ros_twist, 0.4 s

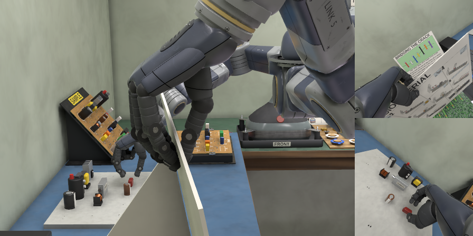R 577 -86 54, 5 1 -100, 97 25 5, 24, tips 15 27 125, 24 66 126, 7 67 126, -10 40 66, -21 39 60. L 170 715 377, -3 -10 -99, -97 -24 5, 0, tips 15 -40 123, 21 -52 125, 5 -50 124, -13 -48 122, -28 -50 109. Base. Camera 7 1209 531, 30 -93 -22, -95 -30 -3

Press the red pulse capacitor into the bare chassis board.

right_twist: {linear: {x: 0.001, y: 0.001, z: -0.011}, angular: {x: 0.00, y: 0.00, z: 0.00}}
right_gripper: {position: 0.024}
right_thumb: {thumb_x: 0.000, thumb_y: 0.000, thumb_z: 0.000}
right_index: {index_x: 0.000, index_y: 0.000, index_z: 0.000}
right_middle: {middle_x: 0.000, middle_y: 0.000, middle_z: 0.000}
right_ring: {ring_x: 0.000, ring_y: 0.000, ring_z: 0.000}
right_little: {little_x: 0.000, little_y: 0.000, little_z: 0.000}
left_twist: {linear: {x: 0.000, y: 0.000, z: 0.000}, angular: {x: 0.00, y: 0.00, z: 0.00}}
left_gripper: {position: 0.000}
left_thumb: {thumb_x: 0.000, thumb_y: 0.000, thumb_z: 0.000}
left_index: {index_x: 0.000, index_y: 0.000, index_z: 0.000}
left_middle: {middle_x: -0.001, middle_y: 0.005, middle_z: -0.003}
left_ring: {ring_x: 0.000, ring_y: 0.000, ring_z: 0.000}
left_little: {little_x: 0.000, little_y: 0.000, little_z: 0.000}
cmd_vel: {linear: {x: 0.000, y: 0.000}, angular: {z: 0.000}}
